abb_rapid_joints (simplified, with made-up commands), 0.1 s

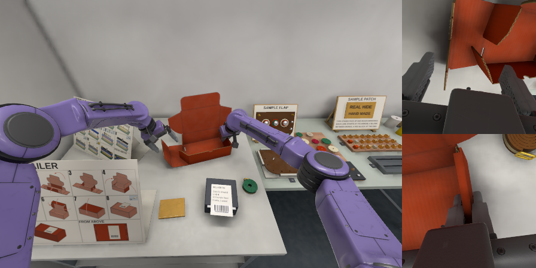R joints 83 21 87 52 -80 -69 38, 730 -153 50, 40 11 -91, 26 -97 0, 13. L joints 124 11 19 71 16 -55 29, 636 141 112, 12 -39 -91, 24 -88 41, 94. Torso joints 726. Base. Head -2 42. Camera 133 -4 628, 74 -3 -67, -4 -100 0
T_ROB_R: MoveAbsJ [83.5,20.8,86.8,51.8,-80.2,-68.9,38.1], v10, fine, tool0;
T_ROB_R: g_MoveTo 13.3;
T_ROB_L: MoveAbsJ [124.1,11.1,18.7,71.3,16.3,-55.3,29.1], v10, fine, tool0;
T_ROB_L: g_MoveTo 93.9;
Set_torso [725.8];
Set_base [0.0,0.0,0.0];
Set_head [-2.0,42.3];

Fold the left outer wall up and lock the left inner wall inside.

T_ROB_R: MoveAbsJ [83.3,20.4,86.7,50.9,-80.2,-68.8,37.7], v40, fine, tool0;
T_ROB_R: g_MoveTo 7.3;
T_ROB_L: MoveAbsJ [122.0,13.1,17.9,76.6,14.2,-47.5,23.8], v300, fine, tool0;
